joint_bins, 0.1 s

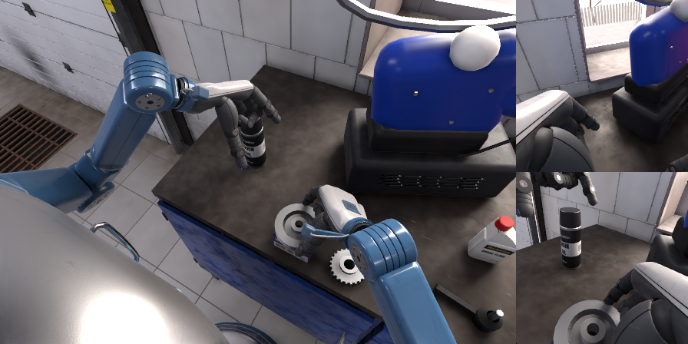R joints 6 42 -27 138 43 -69 42, 481 -79 959, -15 44 -89, 94 34 0, 76, tips 20 1 177, 21 132 178, 9 64 89, -14 60 80, -31 59 72. L joints 26 29 -23 142 38 -98 63, 557 79 1119, 0 -48 -88, -100 0 -1, 94, tips 21 12 176, 21 -144 178, 9 -62 105, -14 -57 94, -30 -55 85. Torso joints 467. Camera 156 -217 1673, 46 36 -81, 52 -85 -9

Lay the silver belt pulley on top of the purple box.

127 129 129 127 132 131 126 113 128 128 128 128 128 128 128 128 128 128 128 128 128 128 128 128 128 128 128 128 128 128 174 128 128 128 128 128 128 128 128 128 128 128 128 128 128 128 128
